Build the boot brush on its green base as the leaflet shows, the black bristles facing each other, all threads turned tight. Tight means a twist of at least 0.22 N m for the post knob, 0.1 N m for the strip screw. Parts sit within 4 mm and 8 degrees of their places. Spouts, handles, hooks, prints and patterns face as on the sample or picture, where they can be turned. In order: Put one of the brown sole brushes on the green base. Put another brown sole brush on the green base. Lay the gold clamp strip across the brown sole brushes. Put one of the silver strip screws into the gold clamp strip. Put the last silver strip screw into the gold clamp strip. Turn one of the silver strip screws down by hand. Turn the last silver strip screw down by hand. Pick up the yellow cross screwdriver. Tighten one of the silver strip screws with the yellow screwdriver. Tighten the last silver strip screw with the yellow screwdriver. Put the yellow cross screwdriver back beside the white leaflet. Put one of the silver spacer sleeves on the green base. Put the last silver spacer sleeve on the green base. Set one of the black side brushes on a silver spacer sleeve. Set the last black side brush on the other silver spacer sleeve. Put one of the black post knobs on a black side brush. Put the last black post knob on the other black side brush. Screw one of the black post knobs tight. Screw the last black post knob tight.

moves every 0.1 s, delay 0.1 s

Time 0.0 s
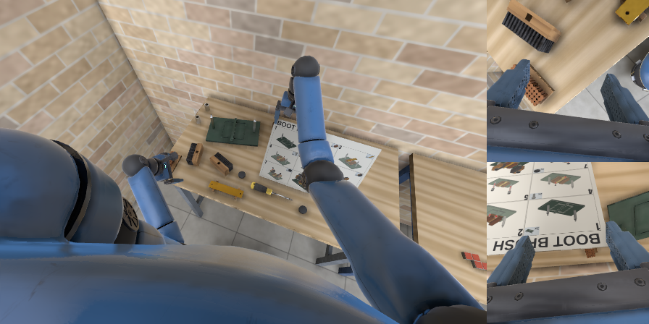C560 R543647379500600500404500529094e548613303 L426687351527587542527535410094e450652259 E517559

hold
R500500499502499500500 L499498500502504502500
R499500498506497500500 L498495502504510505500
R498500493511494500500 L494487504508518510500
R498499485516492500500 L488477508512526515500
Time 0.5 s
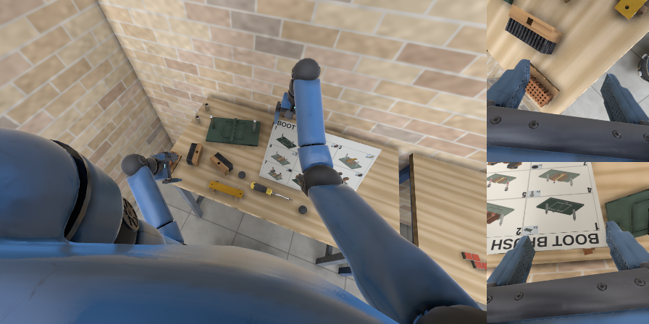C560 R543647378500600509403498524094e548619299 L425685352526586543510542410094e450652259 E517559

R500496475519491500500 L485469510514531518500
R502492466519490499500 L483466511514534520500
R503490459518491498500 L482463512514535521500
R504490455517492498500 L481462513515534522500
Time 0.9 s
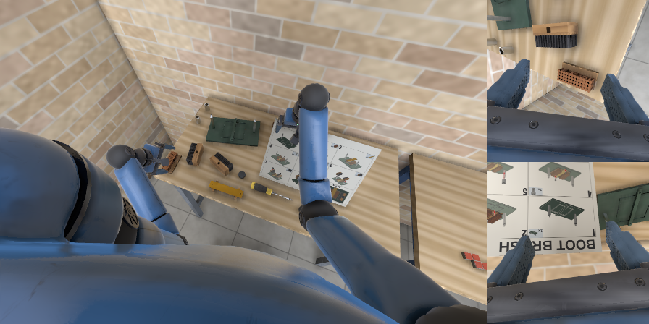C560 R543644364498593537401494509094e549637278 L418670357524584549453554431094e445652267 E517559

R505490454516493498500 L480462514515534523500
R505490452514493498500 L480462514514534524500
R504491455512494497500 L481461513514534525500
R504492462510496497500 L482462513514534525500
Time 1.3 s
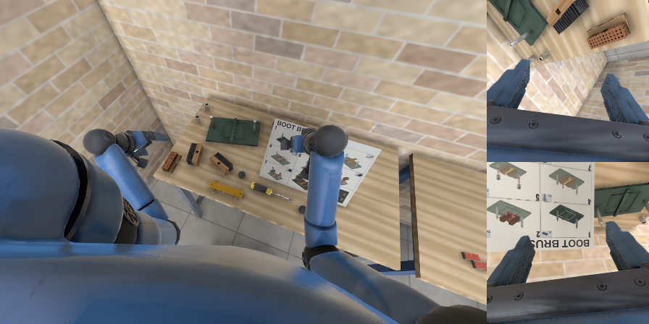C560 R545639343496582557400497497094e551648255 L409653363522580556410539480094e436649277 E517559

R503494472507497498500 L483467512513531524500
R502497482505498499500 L486473510511527522500
R501499492503499499500 L490481507509521518500
R500500498 L495490504506514512500
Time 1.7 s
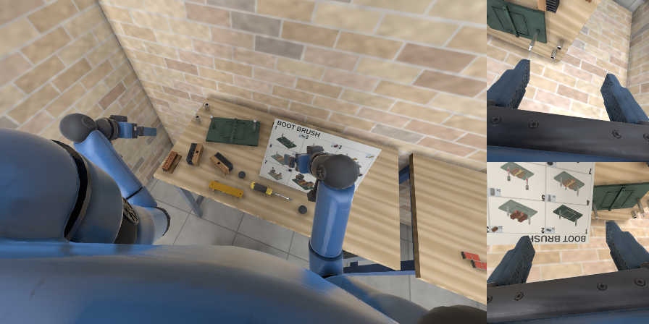C560 R546637334496577564400500494094e552651243 L403640368520577561403507524094e430646285 E517559

R500500500 L498496502503508507500
hold
hold
hold
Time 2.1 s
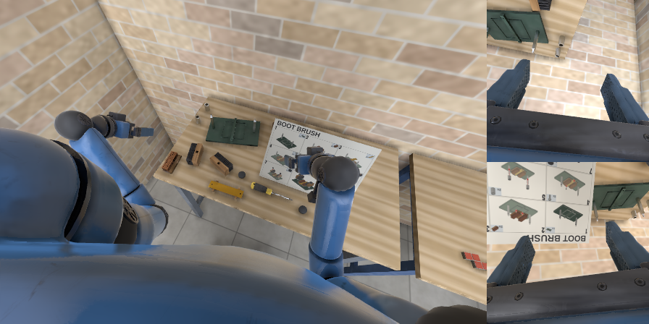C560 R546637334496577564400500494094e552651243 L402639368520577561405500531094e429646285 E517559

R500501499 L500501500
R500504500e500505499 L500504500e500504500
R500509500e500510500 L500509500e499510501
R500513500e500515500 L501513500e499515501
R500517500e500518500 L500517500e500518500
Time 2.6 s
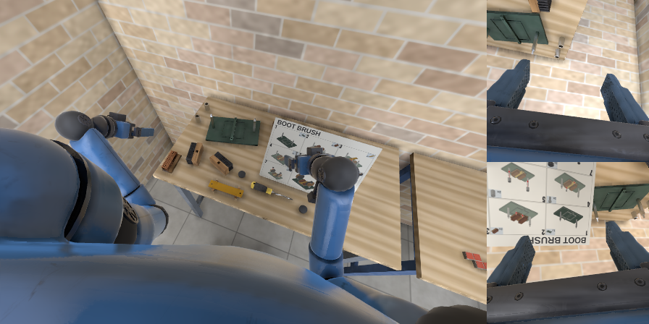C560 R546637334496577564400500494094e552652243 L402640368520577561405500530094e429647285 E517559

R500521500e500520497 L500522500e501520499
R500525500e501521494 L500525500e502521497
R500523500e500520496 L500522500e501520499
R500519500e500520499 L500519500e500519500
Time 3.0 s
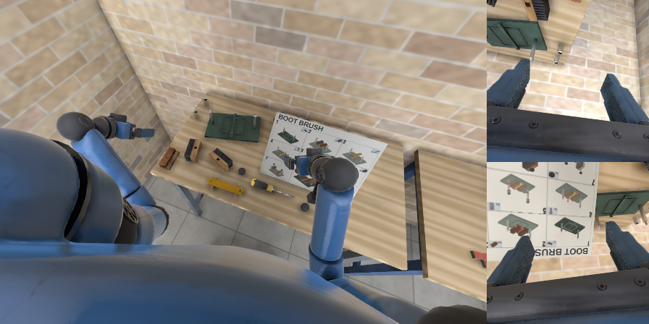C560 R546639334496577564400500494094e552652241 L402641368520577561405500530094e430648284 E517559

R500518500e500520500 L500519500e500519500
R500518500e500520500 L500518500e499520500
R500519500e500520500 L500518499e499519500
R500520500e500520499 L500520499e500520500
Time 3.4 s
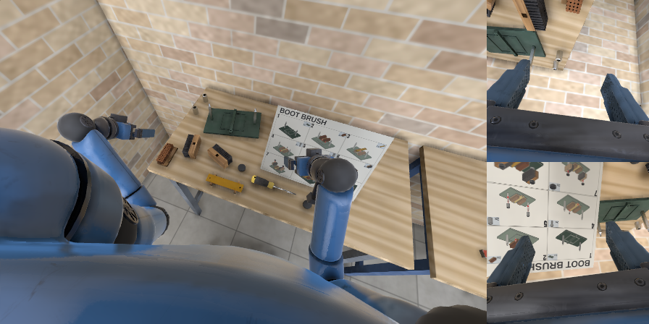C560 R546639334496577564400500494094e552652241 L402641368520577561405500530094e430648284 E517559

R500519499e500520499 L500520500e500520500
R500518499e500520500 L500518500e499519501
R500519500e500520500 L500519500e500519500
R500519500e500520500 L500519500e500519500
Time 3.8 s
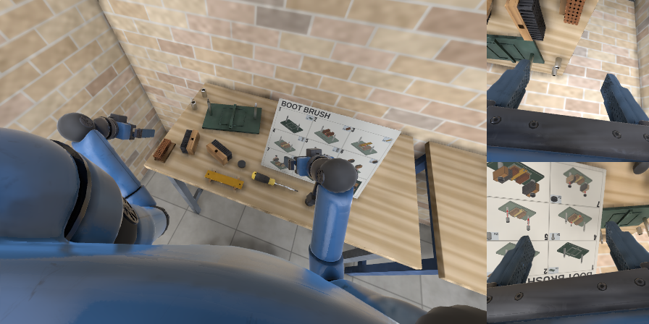C560 R546639334496577564400500494094e552652241 L402641368520577561405500530094e430648284 E517559

R500520500e500520499 L500520500e500520500
R500519500e500520500 L500518500e499520501
R500519500e500520500 L501519499e499520500
R500519500e500520500 L501519500e500520500
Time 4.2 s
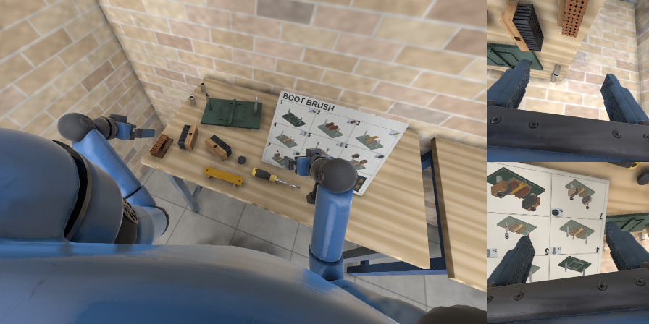C560 R546639334496577564400500494094e552651241 L402641368520577561405500530094e430647284 E517559

R500519500e500520500 L500519500e500520500
R500518500e500520500 L500518500e499519501
R500518500e500520500 L500519500e499519500
R500518500e500520500 L500519500e499519500
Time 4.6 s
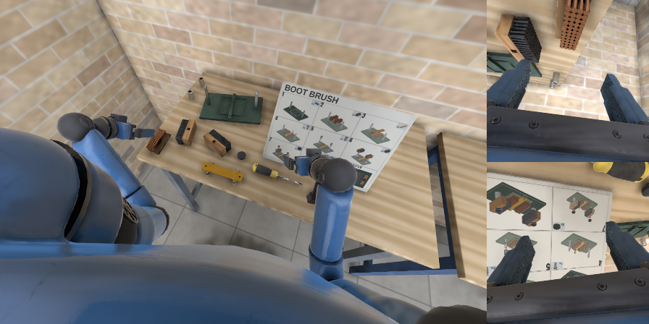C560 R546639334496577564400500494094e552651241 L402641368520577561405500530094e430647284 E517559

R500520500e500520499 L500520499e500520500
R500520500e500520499 L500519499e500520500
R500517500e500520501 L500517500e499519501
R500513500e500519505 L500513500e497518503
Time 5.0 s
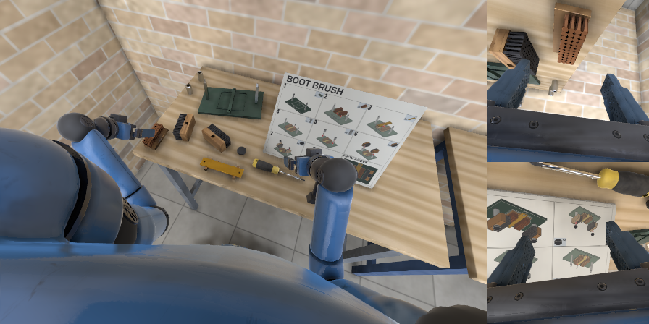C560 R546639334496577564400500494094e552652242 L402641368520577561405500530094e430648284 E517559

R500509500e500514504 L500509500e497513503
Re500506501
hold
hold
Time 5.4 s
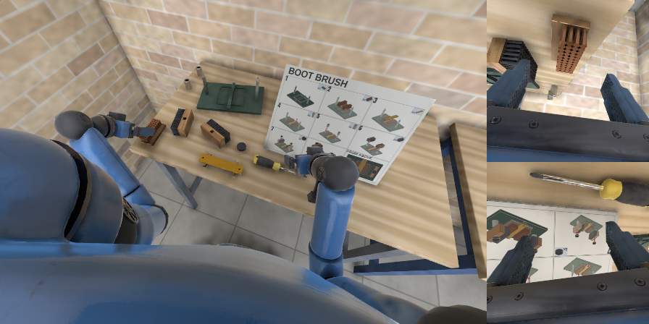C560 R546637334496577564400500494094e552651243 L402639368520577561405500530094e429646285 E517559

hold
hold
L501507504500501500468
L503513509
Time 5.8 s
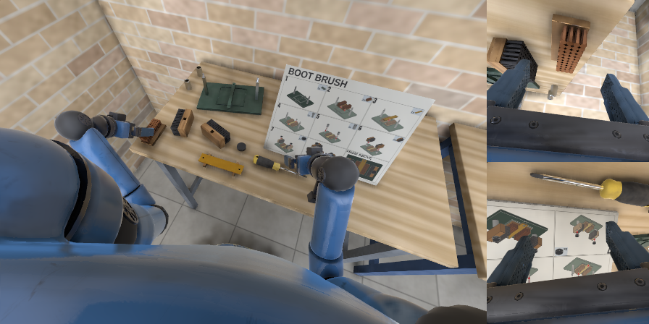C560 R546637334496577564400500494094e552651243 L402639368519577561405500530094e429646285 E517559

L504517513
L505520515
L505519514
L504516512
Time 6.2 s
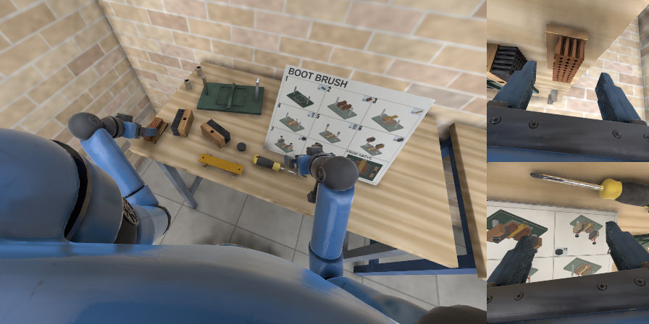C560 R546637334496577564400500494094e552651243 L404647374520577561405500531071e431647285 E517559

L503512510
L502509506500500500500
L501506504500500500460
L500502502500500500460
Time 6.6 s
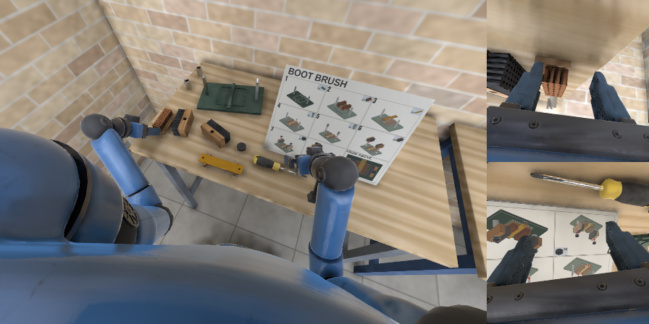C560 R546637334496577564400500494094e552651243 L405653378521577561405500532062e433647285 E517559

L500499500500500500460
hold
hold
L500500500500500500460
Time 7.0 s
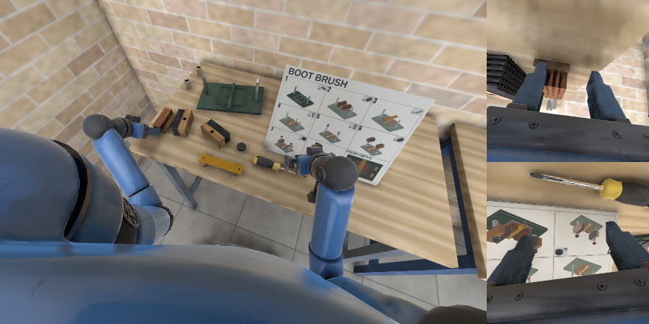C560 R546637334496577564400500494094e552651243 L405653378521577561405500532039e433647285 E517559

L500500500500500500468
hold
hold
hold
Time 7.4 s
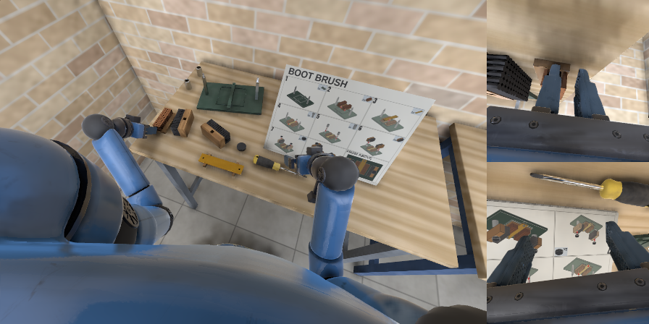C560 R546637334496577564400500494094e552651243 L406653378521577561405500532022e433647285 E517559

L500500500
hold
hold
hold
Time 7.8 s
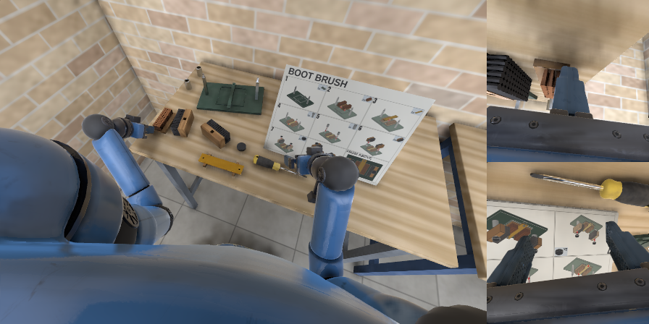C560 R546637334496577564400500494094e552651243 L405653378521577561405500532000e433647285 E517559

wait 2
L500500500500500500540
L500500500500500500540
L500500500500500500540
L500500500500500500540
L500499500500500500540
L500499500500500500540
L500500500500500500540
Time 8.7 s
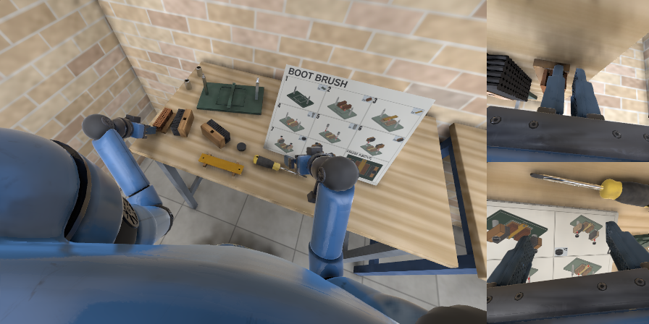C560 R546637334496577564400500494094e552651243 L405653378521577561405500532022e433647285 E517559

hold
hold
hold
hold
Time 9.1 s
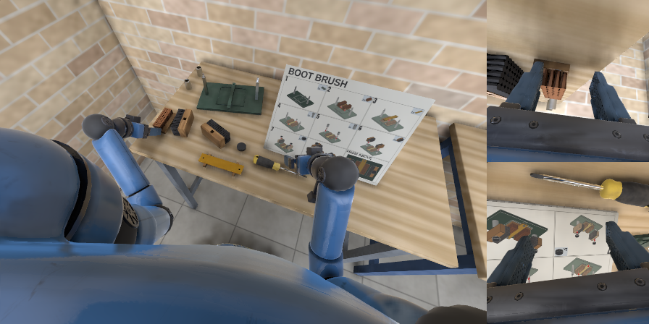C560 R546637334496577564400500494094e552651243 L405653378521577561405500532062e433647285 E517559

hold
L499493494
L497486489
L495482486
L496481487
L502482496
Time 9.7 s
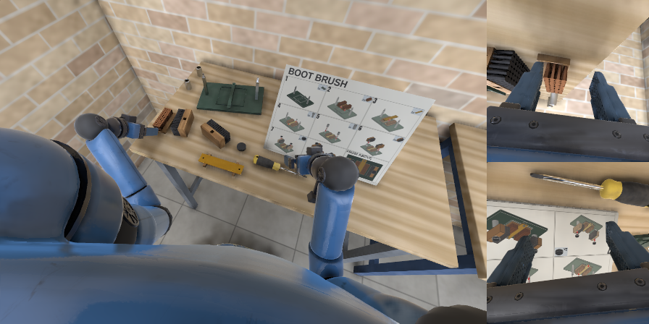C560 R546637334496577564400500494094e552651243 L404648374520577561405500531062e432647285 E517559

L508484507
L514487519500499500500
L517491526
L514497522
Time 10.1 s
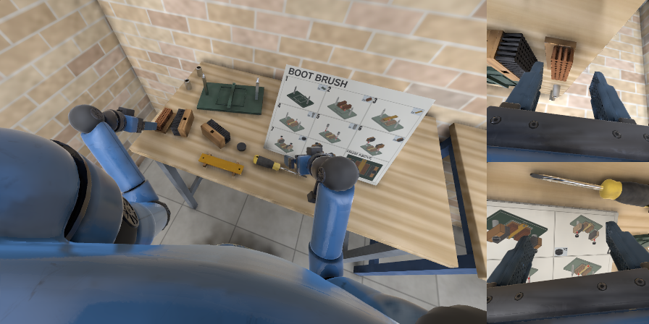C560 R546637334496577564400500494094e552651243 L408640378520577561405500531062e431645291 E517559

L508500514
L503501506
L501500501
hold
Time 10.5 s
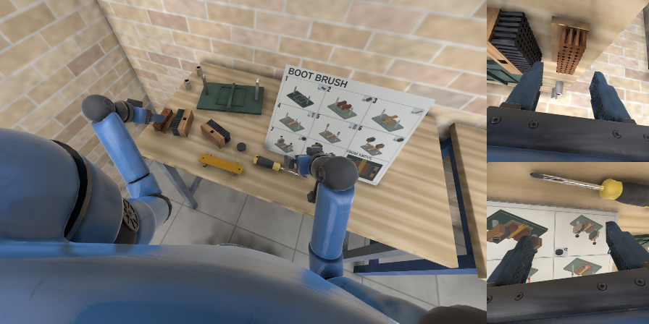C560 R546637334496577564400500494094e552651243 L411640384520577561405500531062e431644293 E517559

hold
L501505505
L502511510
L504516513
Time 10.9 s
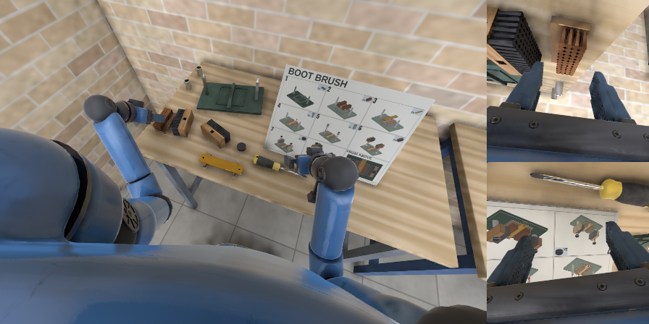C560 R546637334496577564400500494094e552651243 L412642385520577561405500531062e431644293 E517559

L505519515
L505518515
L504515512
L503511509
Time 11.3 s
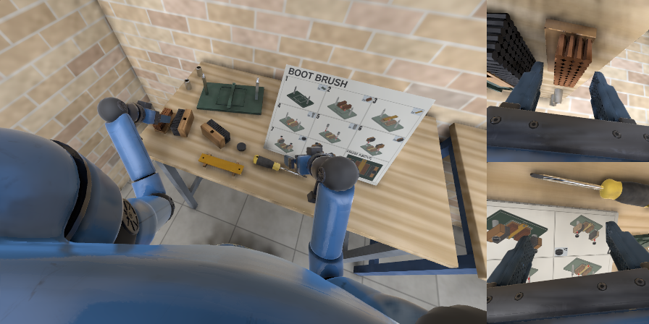C560 R546637334496577564400500494094e552651243 L414650392520577561405500531062e433644293 E517559

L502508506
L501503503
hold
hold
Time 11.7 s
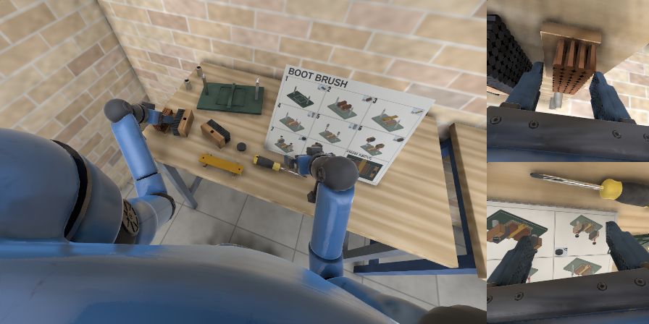C560 R546637334496577564400500494094e552651243 L415653394520577561405500531062e434644294 E517559

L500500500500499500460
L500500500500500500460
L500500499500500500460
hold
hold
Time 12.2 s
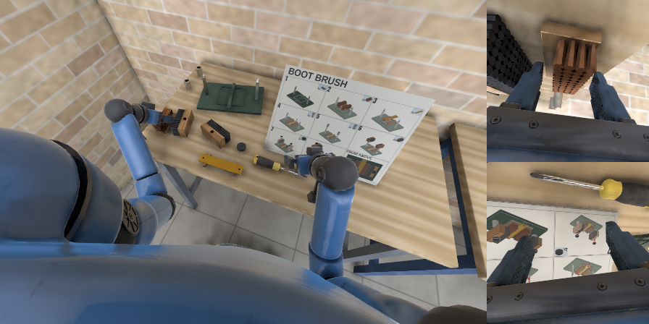C560 R546637334496577564400500494094e552651243 L415653394520577561405500530062e434644294 E517559

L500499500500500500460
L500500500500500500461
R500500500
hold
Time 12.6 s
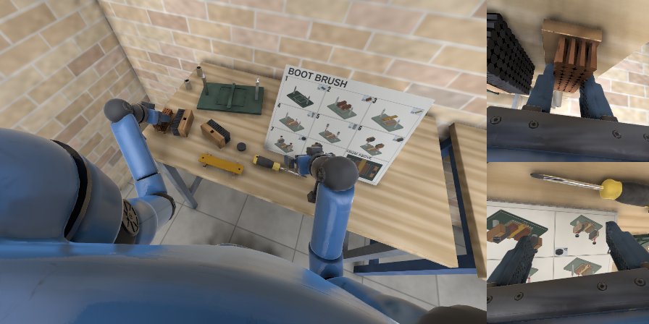C560 R546637334496577564400500494094e552651243 L415652394520576562405500530034e433644294 E517559

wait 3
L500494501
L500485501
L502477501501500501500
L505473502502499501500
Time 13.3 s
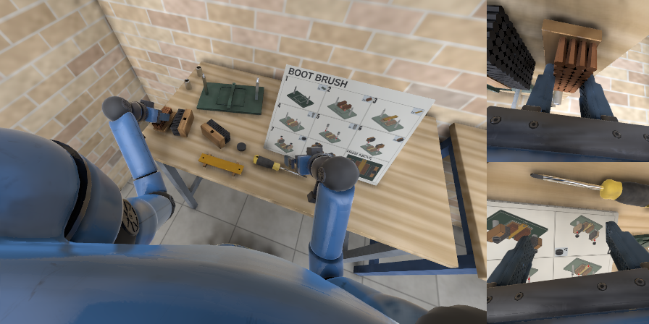C560 R546637334496577564400500494094e552651243 L415648394519576561405500530034e433643296 E517559

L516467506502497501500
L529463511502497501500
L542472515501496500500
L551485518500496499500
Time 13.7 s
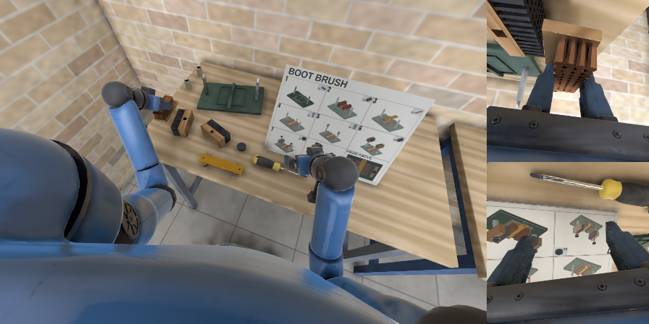C560 R546637334496577564400500494094e552651243 L422635397516575564404498527034e434641301 E517559

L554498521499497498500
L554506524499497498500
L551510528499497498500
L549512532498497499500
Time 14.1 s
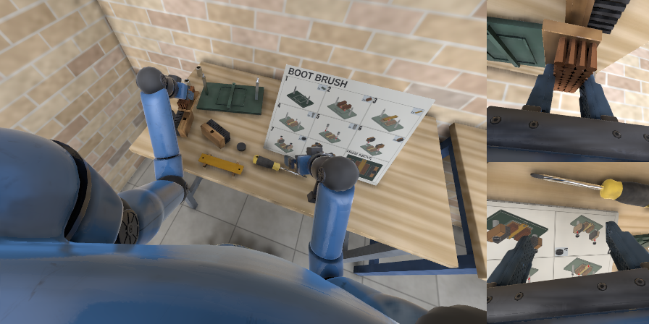C560 R546637334496577564400500494094e552651243 L448634408514576564402501520034e447638308 E517559

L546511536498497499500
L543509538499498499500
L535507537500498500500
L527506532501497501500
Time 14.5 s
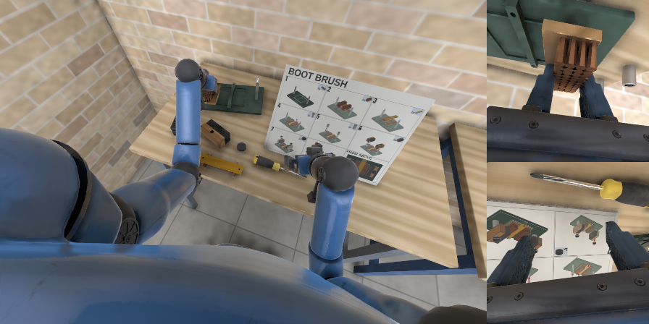C560 R546637334496577564400500494094e552651243 L468639424512577562401502516034e456630319 E517559

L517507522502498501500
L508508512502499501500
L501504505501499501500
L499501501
